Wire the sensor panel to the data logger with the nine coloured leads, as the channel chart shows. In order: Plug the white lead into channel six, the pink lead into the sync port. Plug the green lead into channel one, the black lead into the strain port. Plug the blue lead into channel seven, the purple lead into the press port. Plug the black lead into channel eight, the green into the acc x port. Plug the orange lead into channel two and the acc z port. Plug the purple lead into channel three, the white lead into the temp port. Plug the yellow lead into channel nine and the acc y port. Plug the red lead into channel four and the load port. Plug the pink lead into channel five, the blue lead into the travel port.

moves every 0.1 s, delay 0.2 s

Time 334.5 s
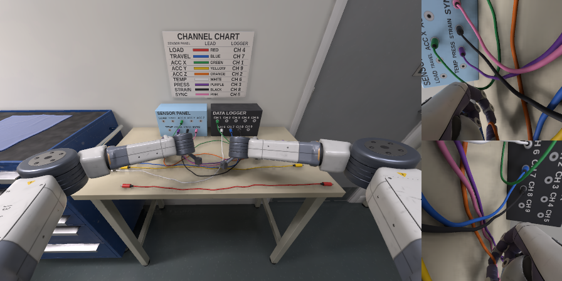C533 R555604376576564508489500599000t517538605i519553607m506544566r490542558l478542553e594554310 L442603377423564501498500400000t517462605i521447607m507456566r490459558l478459553e407562310 E500534

Rt500496501i499504501m500500502l500500502 Lt500504500i498495500r500501504l501501503
R500499500t500499500m500500504r500500502 L500499500t500501500i499499500m500500503
R501495500i500499500m500500504l500500502 L499494500i500501500l501500501
R502489500 L497488500
R506482500l501500501 L492480499500498499500e494486498
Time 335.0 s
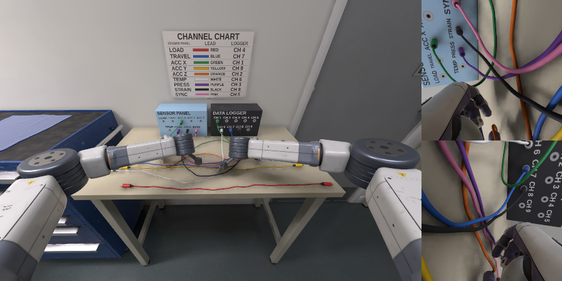C533 R555604376576564508489500599011t518528607i517566608m506543573r490540565l478539558e594554310 L442603377423564501498500400012t517472606i517434608m506457574r490460565l479461559e407563310 E500534

R512477500500501500500 L485476498500497499500e489485495
R522480501500502501500 L473480497500495499500
R530486502500502502500l500499501 L464489496500493499500
R535497503500502502500 L458500495500492499500
R535501503500503502500 L459503496500492498500
